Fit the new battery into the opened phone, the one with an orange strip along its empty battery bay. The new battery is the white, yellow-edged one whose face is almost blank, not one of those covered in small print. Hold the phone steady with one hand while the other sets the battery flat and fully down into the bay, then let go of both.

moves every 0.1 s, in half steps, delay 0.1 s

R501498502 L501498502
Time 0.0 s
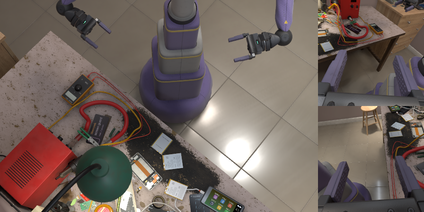C571 R442865442577527442439500420068e436811492 L559852426403515479477491597068e599813481

R503500501
R509502501503498497500
R521508498510496492500
R534514493518494486500
R546518491526492483500
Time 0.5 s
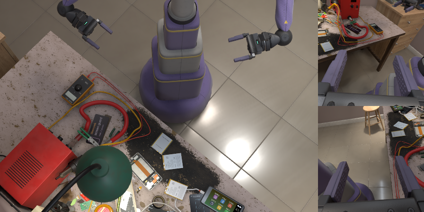C571 R444866442578527444441505420068e436811491 L559852426403515479477491597068e599813481

R557520486531490481500e516518481 L501500502
R569522484539488478500e520522475
R579522482546484480500e521522466
R587522481551480482500e523520459
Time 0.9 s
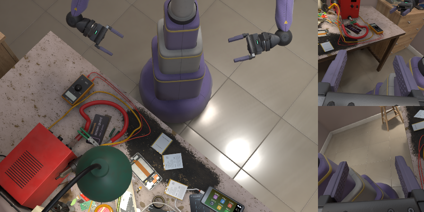C571 R456871438586526457450534420068e439816486 L559852426403515479477491597068e599813481

R594520478554478485500e526520451
R596516475559476492500e527520444
R597514475563474501500e532516438
R595512473563474512500e534510433
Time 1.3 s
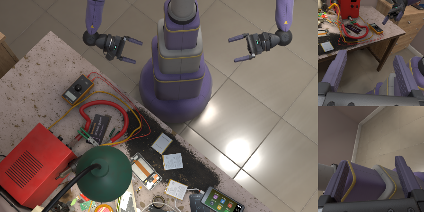C571 R477875433594529484468570436068e445820476 L559852425403515479477491597068e599813481

R590510473561476523500e537504430
R581508470557480536500e538498427
R569506467552484546500e539492424
R554506464544490558500e541484424
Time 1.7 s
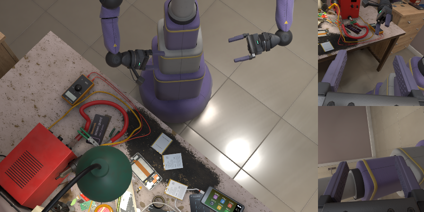C571 R498878426588544518463587468068e453821461 L559852425403515479477491597068e599813481

R540506460535500568500e542476427
R525506454524510572500e542470432
R508504443513518577500e543466436
R493498434500526577500e543462440
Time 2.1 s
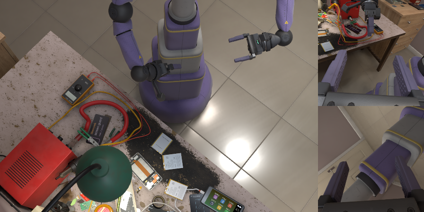C571 R507880416558573536425565490068e462816445 L559853425403515479477491597068e599813481

R483488425487532576500e541458445
R475478415474538570500e537456451
R472466406464540561500e539454457
R470454402457540554500e539454463
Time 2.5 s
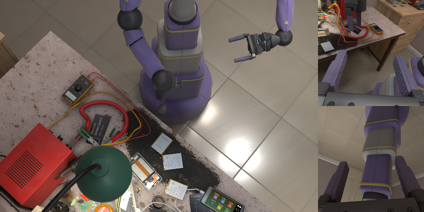C571 R505878399515597520401513509068e470808433 L559853425403515479477491597068e599813482

R470442402451540545500e538456470
R472434406447536534500e530456473
R475428415448532527500e527460481
R479428424450528520500e526466483
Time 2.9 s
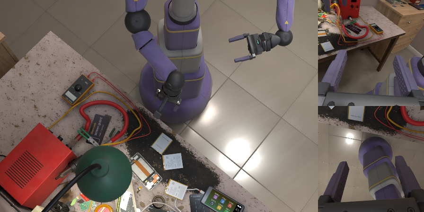C571 R499866376481597484408488538068e477797426 L560853425403515479477491597068e599813482

R483432436454522514500e523470487
R487438449461516509500e518474491
R490448463468512506500
R492460475478508504500
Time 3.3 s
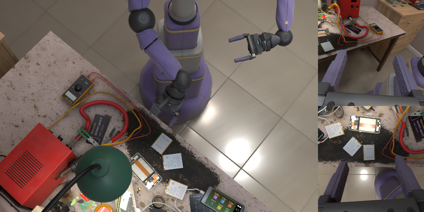C571 R495851360464583457418495557068e480790422 L560853425403515479477491597068e599813482

R495476487486506501500
hold
R496496506
hold
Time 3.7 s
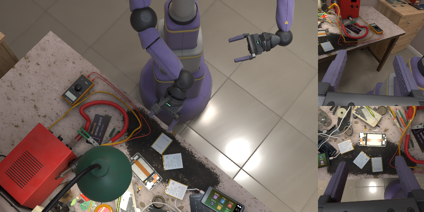C571 R495845355461577449421500561068e482788422 L559853425403515479477491597068e599813482

hold
hold
hold
L492494490500498500496
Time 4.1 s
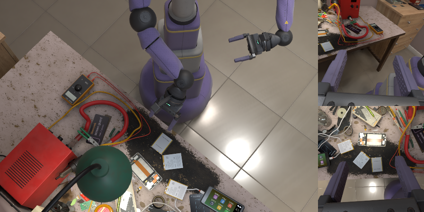C571 R495845355461577449421500561068e481788422 L559853425403515479477491597068e599813482

L485488474501494497484
L474480450502488495500
L463474427504482494485
L455468408506476493500
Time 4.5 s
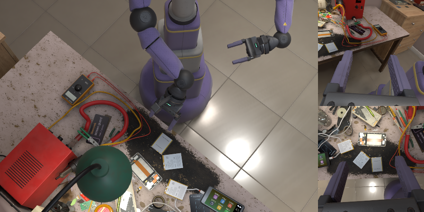C571 R495845355461577449421500561068e481788422 L557850419405517475473490596052e598813480

L451466397508474493483
L451466392508472493500
L452468390508472493482
L452470390508472493500
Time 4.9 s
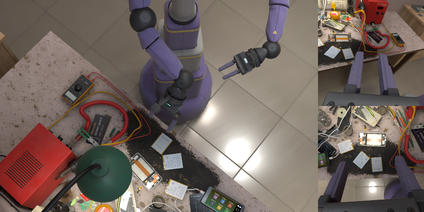C571 R495845355461577449421500561068e481788422 L546844396412524459455487588021e595814469

L452472390510470492500
L453474387510468492500
L455476391510468494500
L459478400510470494500
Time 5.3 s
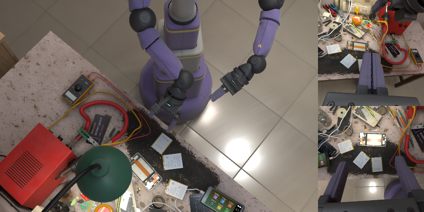C571 R495845355461577449421500561068e481788422 L536839371424532443437483576001e585810452

L466482413509474494500
L477488440505482496500
L483492468503488497500
L492494490
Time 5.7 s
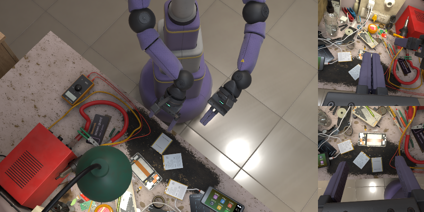C571 R495845355461577449421500561068e481788422 L529836351436538433424481562001e570802437

hold
hold
hold
hold
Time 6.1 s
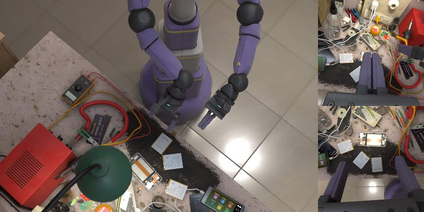C571 R495845355461577449421500561068e481788422 L528835348438539432422481560001e566801435

hold
R498496505
Re507502497 L501492508e503502497
Re501506497 Le509508496
Re499510496 Le509510496
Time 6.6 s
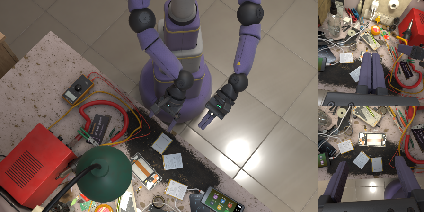C571 R495845355461577449421500561068e481788422 L528835348438539431422481560001e567801435

R498494507e499510496 Le509512496
Re499512496 Le511512496
Re499514496 Le513514495
Re498516494 Le515516494
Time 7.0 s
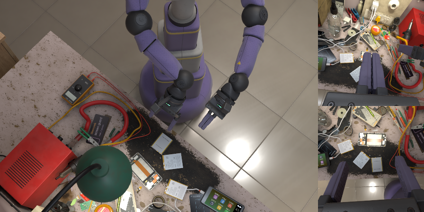C571 R495845355461577449421500561068e478790421 L528835348438539431422481560001e571804435

Re496518495 Le514516492
Re498518494 Le512516493
Re498520494 Le512518493
Re498522494 Le512518491
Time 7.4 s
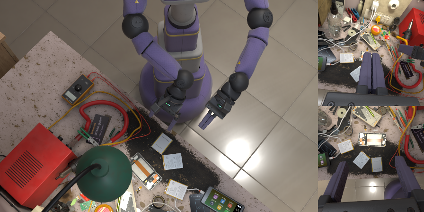C571 R495845355461577449421500561068e475793419 L528835348438539431422481560001e576808434

Re499522496 L497494508e510518492
Re500522496 Le508518493
Re500522496 Le505520491
Re502522495 Le505522491
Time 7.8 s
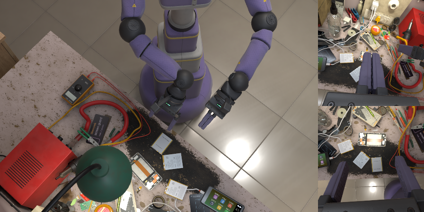C571 R495845355461577449421500561068e473797418 L528835348438539431422481560001e580812433

Re503524497 L498496507e503522492
Re503524497 Le502520493
Re505522496 Le499520492
Re506520498 L498498507e499520492
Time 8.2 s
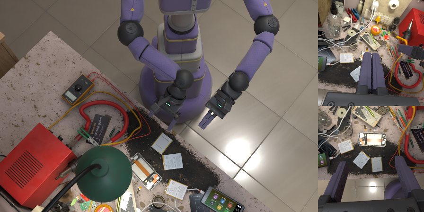C571 R495845355461577449421500561068e471802418 L528835348438539431422481560001e583816432

Re506520498 Le499520492
Re506522498 Le499520492
Re507524497 Le496522491
Re507522497 Le496522491
